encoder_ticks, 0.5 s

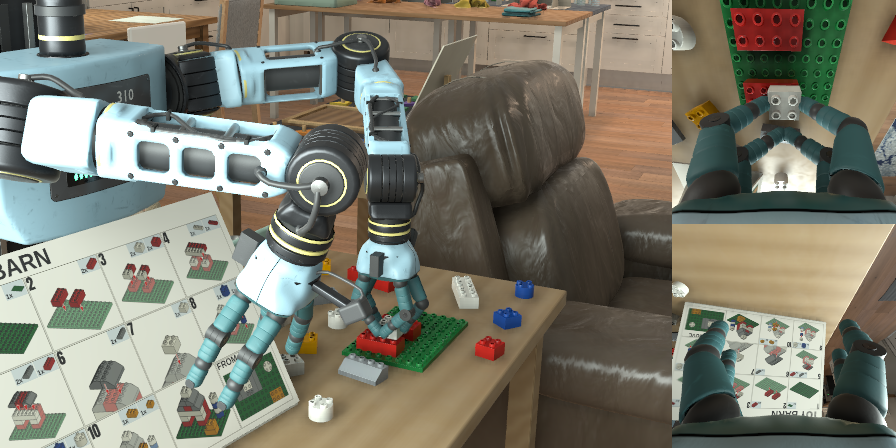R joints 106 24 -115 51 120 -107 108, 531 -235 201, -39 -4 -92, 10 -99 0, 112, tips 19 -66 131, 19 66 131, -19 66 131, -19 -66 131. L joints 100 50 -118 108 90 -69 -118, 446 208 53, 0 0 -100, 100 9 0, 25, tips 19 21 129, 19 -20 130, -19 -4 126, -19 6 126. Torso joints 613. Base. Camera 1071 -958 626, -50 81 -30, 85 52 1
3253,2320,734,2634,3417,834,3276,112,19,-66,131,19,66,131,-19,66,131,-19,-66,131,3190,2617,706,3281,3075,1263,702,25,19,21,129,19,-20,130,-19,-4,126,-19,6,126,613,0,0,2048

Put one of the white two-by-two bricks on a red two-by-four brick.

3253,2319,734,2633,3417,834,3276,112,19,-66,131,19,66,131,-19,66,131,-19,-66,131,3177,2611,703,3273,3066,1274,703,10,19,-3,119,19,18,109,-19,17,111,-19,-16,112,613,0,0,2048
